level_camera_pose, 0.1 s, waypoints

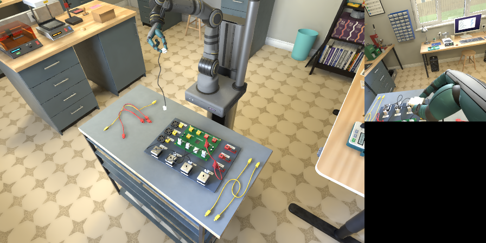R -107 468 856, 54 61 -59, -82 19 -54, 6, tips 14 25 104, 13 50 105, 6 38 52. Base. Camera 1758, -4 73 68, 100 5 0
R473617464554561441418519446006t500500500i500500500m500500500 B500500500

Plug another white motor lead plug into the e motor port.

R484617461559561447423520439000t501519494i504480491m500500501 B500499500
